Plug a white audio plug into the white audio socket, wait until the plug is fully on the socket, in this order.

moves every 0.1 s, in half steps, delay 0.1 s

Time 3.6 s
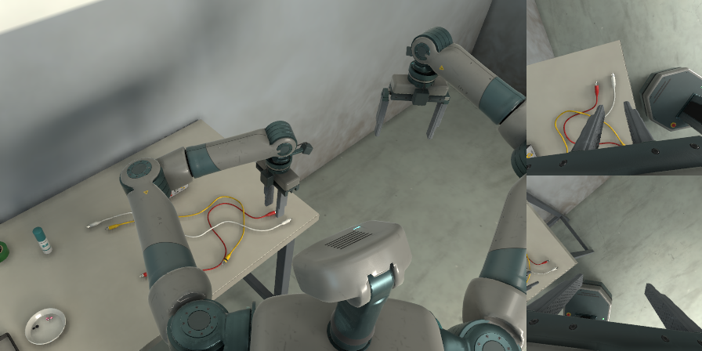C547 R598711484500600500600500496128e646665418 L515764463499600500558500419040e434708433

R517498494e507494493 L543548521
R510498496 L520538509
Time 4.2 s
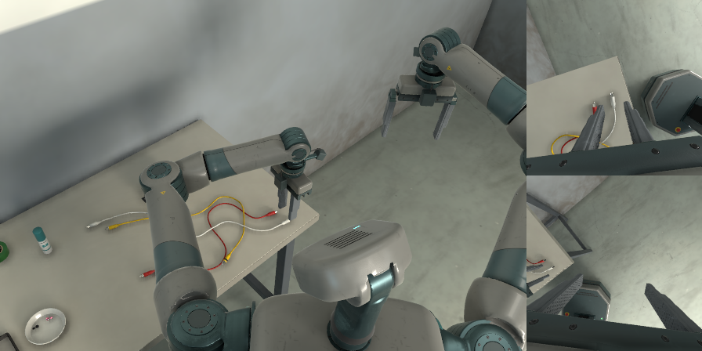C547 R602711484500600500600500496128e649663415 L523772467500600500555500417040e444713436

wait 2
R500496496
R499496494 L498496497
hold
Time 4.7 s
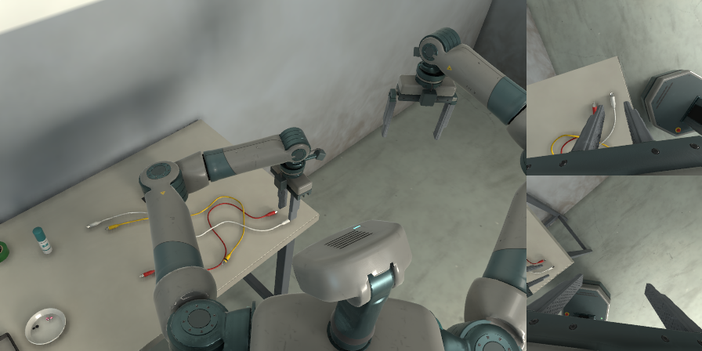C547 R602710484500600500600500495128e649663415 L523772467500600500555500417040e444713436

L498496497
hold
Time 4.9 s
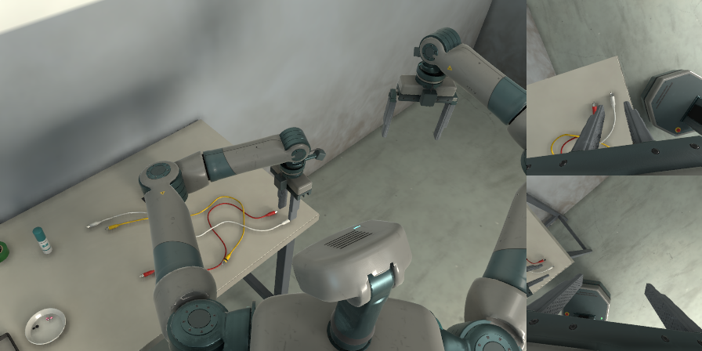C547 R602710483500600500600500495128e649663415 L523772466500600500555500417040e444713436

hold
L497508499500500500490
L497522499
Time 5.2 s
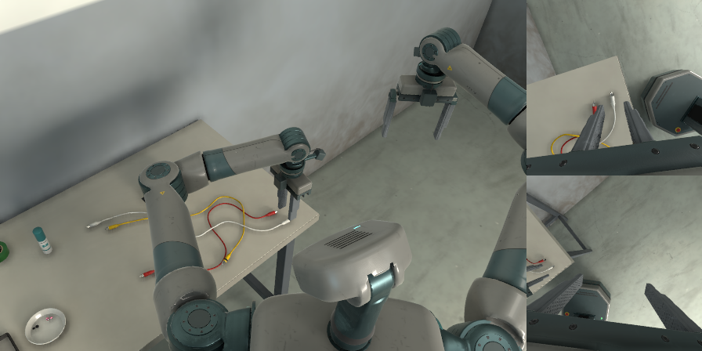C547 R602710484500600500600500495128e649663415 L523772466500600500555500417040e444713436

L496538500
L496548500
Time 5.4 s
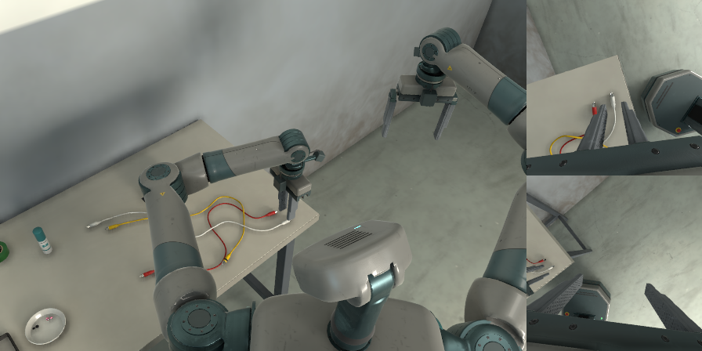C547 R602710483500600500600500495128e649663415 L523775467500600500555500417030e444714436

L496550500
L497546499502498499500
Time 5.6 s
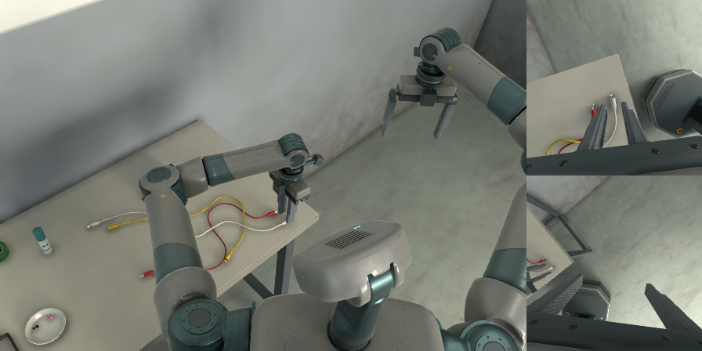C547 R602710484500600500600500495128e649663415 L522779467500600500555500417030e444716435

L497534499
L499524498
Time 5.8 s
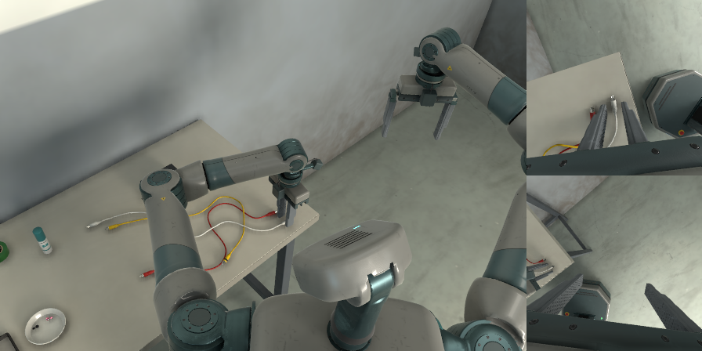C547 R602710484500600500600500495128e649663415 L522783467500600500556500417030e443719435

hold
hold
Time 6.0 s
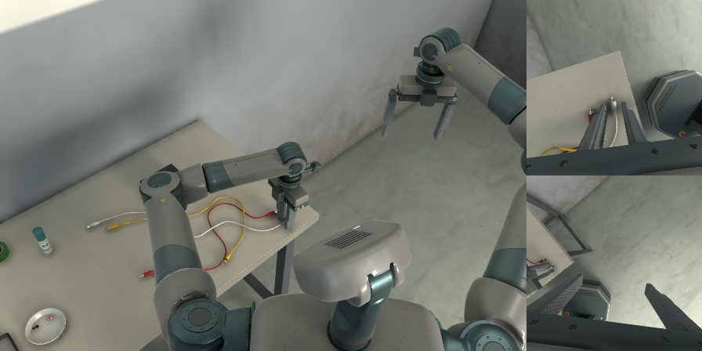C547 R602710483500600500600500495128e649663415 L522785467500600500556500417030e443720434

L501500497
hold
hold
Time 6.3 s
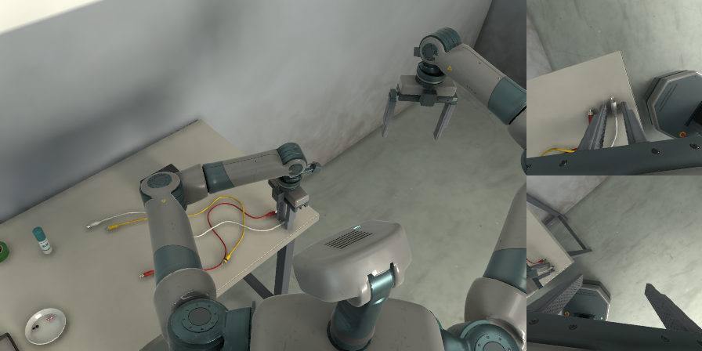C547 R602710483500600500600500495128e649663415 L522786467500600500556500417030e443721434

L499498498500500500470
hold
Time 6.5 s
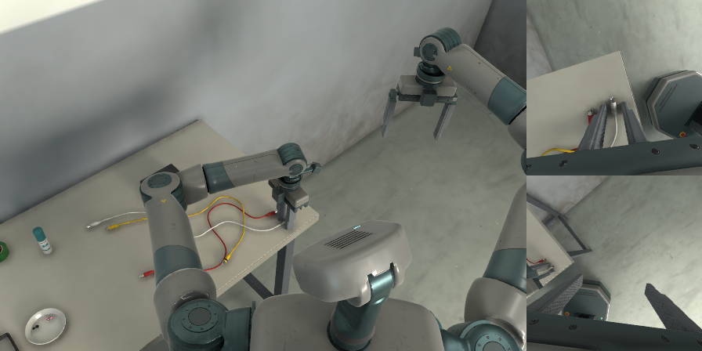C547 R602710483500600500600500495128e649663415 L522786467500600500556500417027e443721434

hold
hold
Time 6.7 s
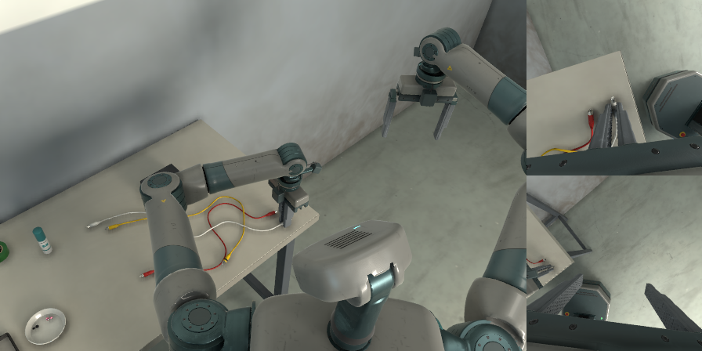C547 R602710483500600500600500495128e649663415 L522786467500600500556500417009e443721434

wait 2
L499496498
L495482499
L487462498500496500500
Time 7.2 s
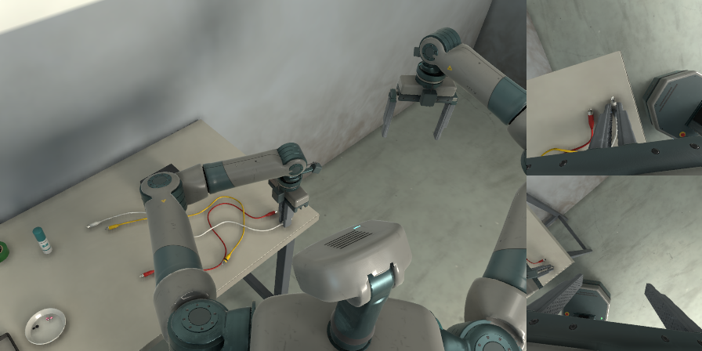C547 R602710484500600500600500495128e649663415 L522785467500600500556500417009e443721434

L477432497500484500500e482464502
L466410498500470500500e478450502
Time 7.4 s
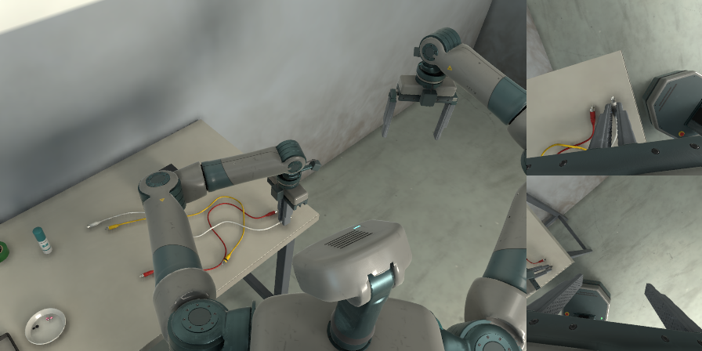C547 R602710484500600500600500495128e649663415 L521782467500600500557500418009e443720434

L456394497500456500500e468440498
L447390497498446501500e466442495
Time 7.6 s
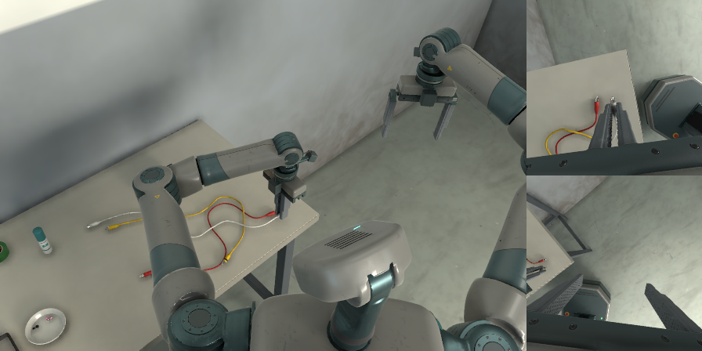C547 R602710483500600500600500495128e649663415 L518774467500600501565500424009e440715434

L438390498498442501500e455440488
Re495502503 L426398498498440501500e446426481
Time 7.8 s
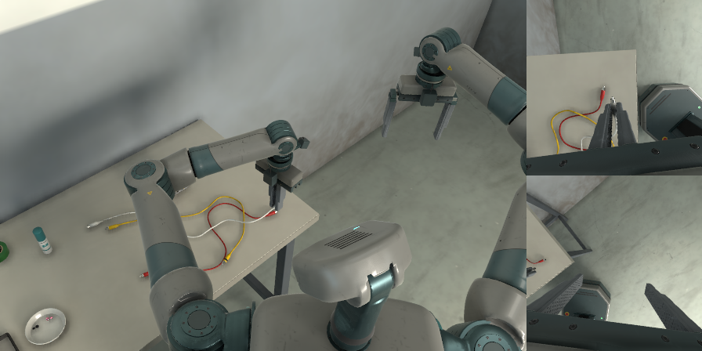C547 R602710483500600500600500496128e649663415 L513764467500600501577500436009e436710434

R499498498 L416408497500440500500e436428476
Re491500505 L406418496500440500500e431440467
